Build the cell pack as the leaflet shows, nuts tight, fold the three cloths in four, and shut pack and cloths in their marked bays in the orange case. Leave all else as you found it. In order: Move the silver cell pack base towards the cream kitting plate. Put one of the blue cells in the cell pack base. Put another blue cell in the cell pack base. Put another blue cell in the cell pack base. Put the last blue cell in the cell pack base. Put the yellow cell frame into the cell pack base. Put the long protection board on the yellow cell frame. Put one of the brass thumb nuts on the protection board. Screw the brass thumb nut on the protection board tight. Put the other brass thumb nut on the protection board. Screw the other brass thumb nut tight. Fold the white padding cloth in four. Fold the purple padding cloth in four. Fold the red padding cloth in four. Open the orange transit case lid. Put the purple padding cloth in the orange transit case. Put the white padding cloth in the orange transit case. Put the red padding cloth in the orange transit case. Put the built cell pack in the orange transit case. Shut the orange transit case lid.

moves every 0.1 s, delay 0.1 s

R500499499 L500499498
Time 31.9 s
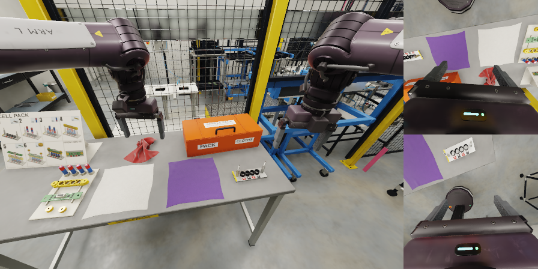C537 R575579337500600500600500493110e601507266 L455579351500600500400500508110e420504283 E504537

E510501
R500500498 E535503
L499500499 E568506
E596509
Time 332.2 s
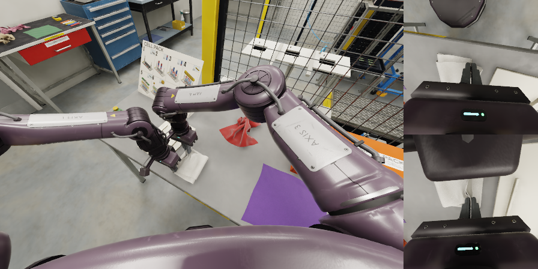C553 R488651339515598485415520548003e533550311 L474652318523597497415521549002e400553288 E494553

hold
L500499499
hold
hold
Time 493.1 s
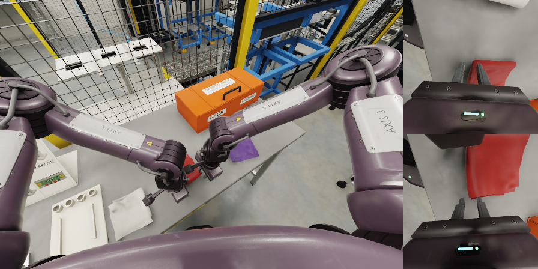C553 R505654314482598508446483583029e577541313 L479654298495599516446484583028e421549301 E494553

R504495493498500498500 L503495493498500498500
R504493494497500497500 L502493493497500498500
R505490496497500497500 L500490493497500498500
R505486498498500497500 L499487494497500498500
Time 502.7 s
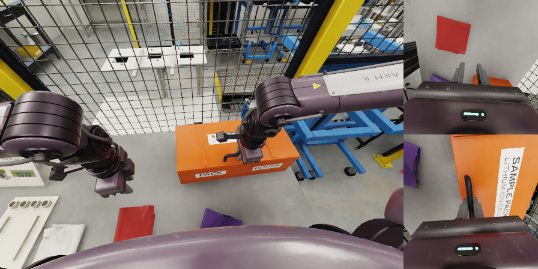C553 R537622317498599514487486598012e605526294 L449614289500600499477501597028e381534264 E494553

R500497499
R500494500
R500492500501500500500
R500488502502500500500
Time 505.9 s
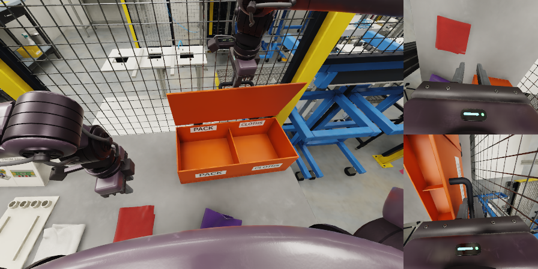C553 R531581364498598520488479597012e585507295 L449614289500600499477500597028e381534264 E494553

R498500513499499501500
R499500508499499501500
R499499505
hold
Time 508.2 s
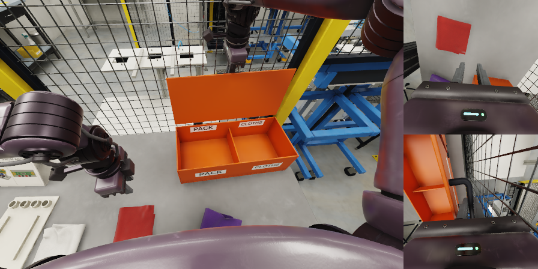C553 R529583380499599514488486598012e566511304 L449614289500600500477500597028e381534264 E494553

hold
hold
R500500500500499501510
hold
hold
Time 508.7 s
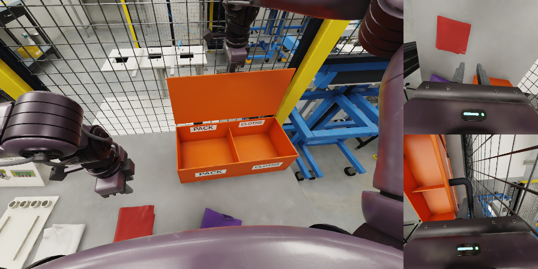C553 R529583380499599513488487598012e566512304 L449614289500600500477500597028e381534264 E494553

hold
hold
hold
hold
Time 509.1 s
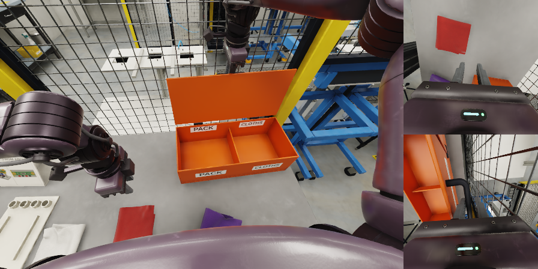C553 R529583380498599513487487598023e566512304 L449614289500600500477500597028e381534264 E494553

hold
R501499499501500500500
R501497498
R501494498
R501489498
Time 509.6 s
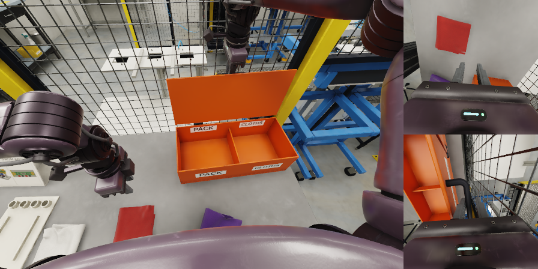C553 R529583380499599513487487598023e566511304 L449614289500600499477501597028e381534264 E494553

R501483496
R501478495502500500500e497489493
R502476494502500500500e497487491
R503476492502500500503e498487491
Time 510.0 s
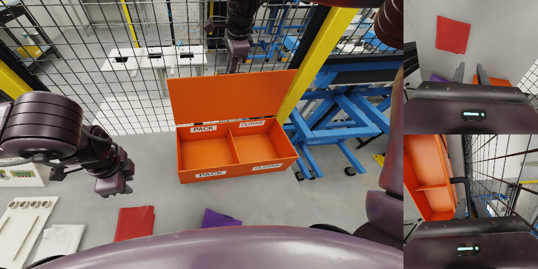C553 R529575378498599515487485598022e567508301 L449614288500600499477501597028e381534263 E494553

R504479487e504488489
R505482482502500501505e511487487
R507488474e522489484
R510493466501500500500e528491483
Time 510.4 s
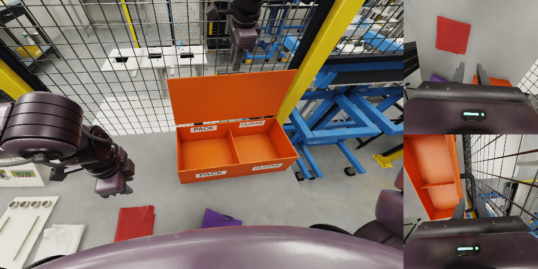C553 R530567372498598518487482597027e571501296 L449614288500600499477501597028e382534264 E494553

R511497462501500500500e529491479
R511502460501500500503e528493479
R510509461499500500500e526499484
R509515463497500500500
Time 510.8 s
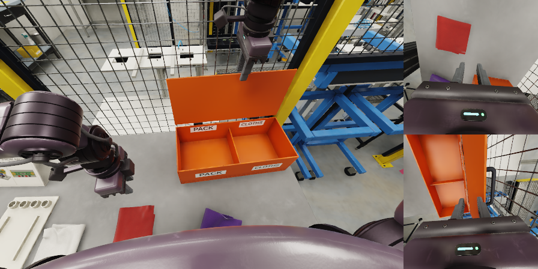C553 R534567356498598520487480597030e584497286 L449614289500600500477500597028e381534264 E494553

R508521466496500500500
R508525467495500500500
R508526467495500499500
R508525467495500499500e513508497
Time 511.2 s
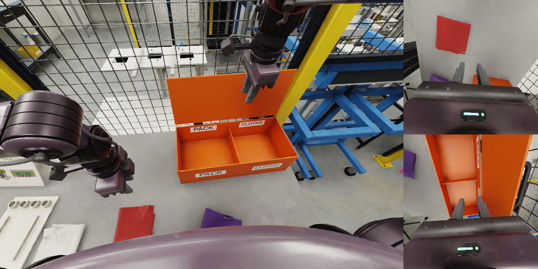C553 R538578339498599513487487598030e597502282 L449614289500600499477501597028e381534264 E494553

R507522469495500499500
R505518474496500500500
R504513482
R503508489498500500500
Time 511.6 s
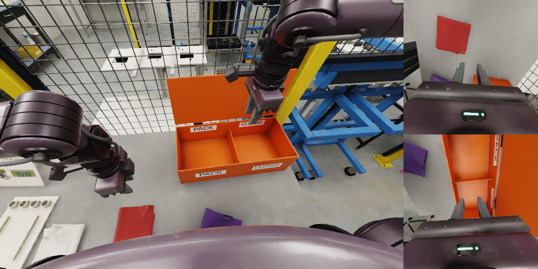C553 R540586329499600508487492599030e601504281 L449614289500600500477500597028e381534264 E494553

R501504494
hold
hold
hold
B500500499
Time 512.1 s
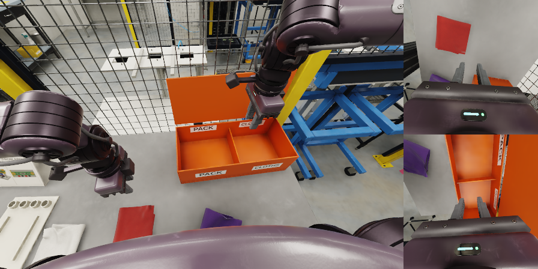C553 R541588327499600507487493599030e602505281 L449614289500600499477501597028e381534264 E494553

B497502494
B492506484
B487511472
B482516460
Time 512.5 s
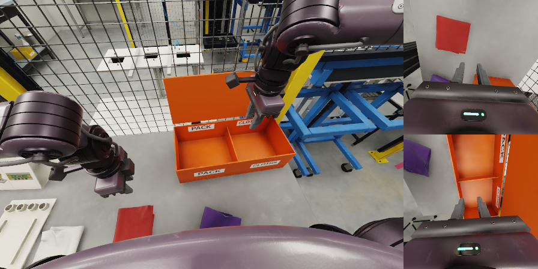C553 R541588327499600506487494599030e602505281 L449614288500600499477501597028e381534262 E494553

R499498496 B477519451
B473523442
B470526435
B468528430
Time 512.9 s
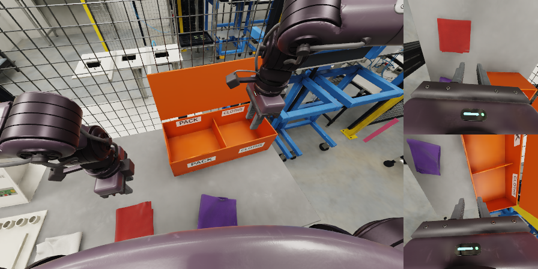C553 R541587327499600507487493599030e602505285 L449614288500600500477500597028e381534262 E494553

B466529427
B466531424
B466531424
B467530426
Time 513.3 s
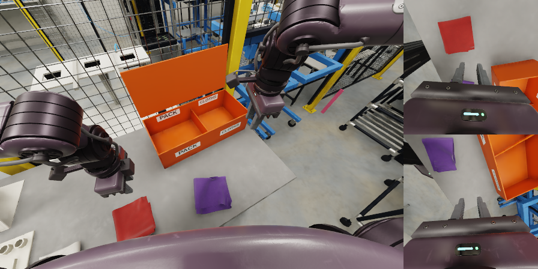C553 R541587328499600507487493599030e601505286 L449614289500600500477500597028e381534263 E494553

B468527430
B471525435
B474523442
B478519452
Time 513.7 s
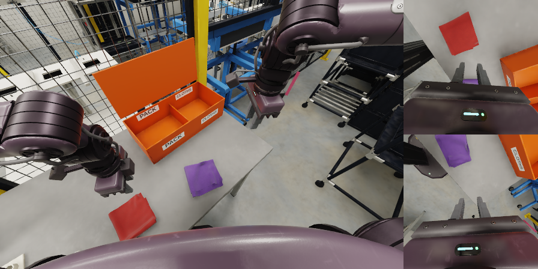C553 R541587328499600507487493599030e602505285 L449614289500600500477500597028e381534264 E494553

B482515461
B487511472
B492506483
hold
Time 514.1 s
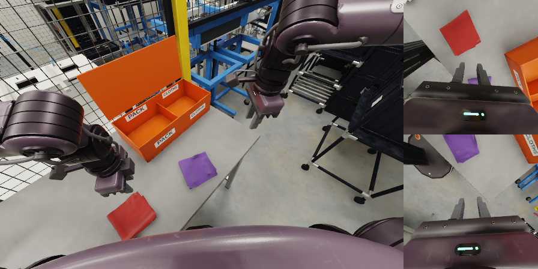C553 R541587328499600507487493599030e603505282 L449614289500600500477500597028e382534265 E494553

hold
hold
hold
hold
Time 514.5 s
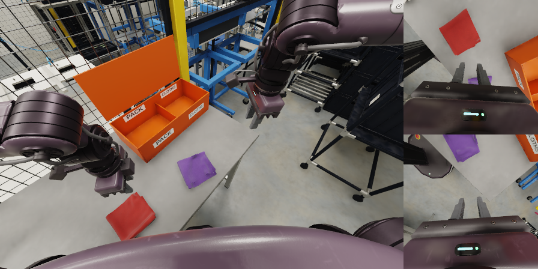C553 R541588327499600507487493599030e602505280 L449614289500600499477501597028e381534264 E494553

R498501496500502500500 L501500500500502500500
R495505495500504500500 L502502504500504500500e504495505
R491510494499507500500 L504505509500507500500e507490508
R488514492499511500500 L507506514501511500500e509488511
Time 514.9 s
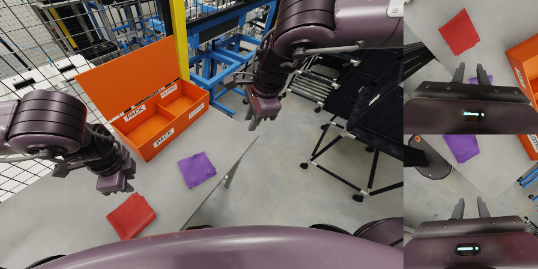C553 R539589327499600506491494599030e602505282 L449615291500600499481501598028e382533265 E494553

R485517489499513500500 L508507516501513500500e513488514
R483518487499514501500 L508508517500514500500e514488515
R482519486499515501500 L508508518500515500500e514492516
R482520486499516501500 L508508519501516500500
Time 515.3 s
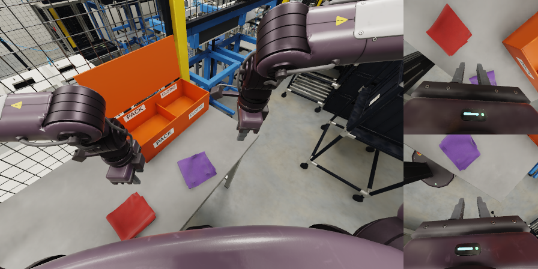C553 R532597322500600505512495599030e598507287 L453618298500600499501501600028e387528271 E494553

R482520487499515500500 L508508519501516499500
R481519487499515500500 L508509518500515499500
R481519487499515501500 L508509518500515500500
R482519486499515501500 L509508518501515500500
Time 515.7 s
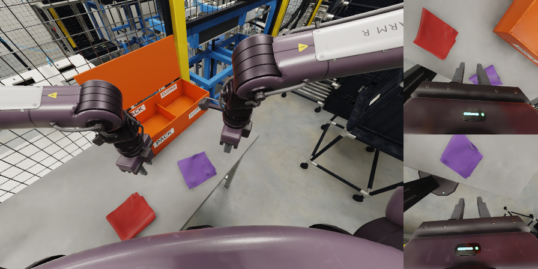C553 R524606316501600503535497594030e591509294 L456623307500600499525501597028e393528277 E494553

R483519486499515501500 L509508518501515500500
R482519487499515501500e480508515 L509509517501515500500
R482520487499515501500e478509514 L511510516501515499500
R481521488500515500500 L512512514500515498500
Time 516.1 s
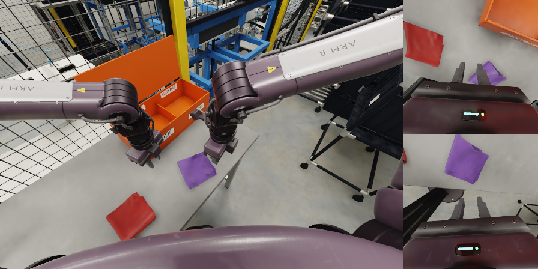C553 R515615311501600501556499583030e583513301 L460627315500600500547500588028e399529284 E494553

R481522490501514500500 L513515511500515498500
R481522492502513501500 L514516509501515497500e514505512
R481523493503511501500 L516516507501515497500
R480524494503511500500 L517516507501515497500
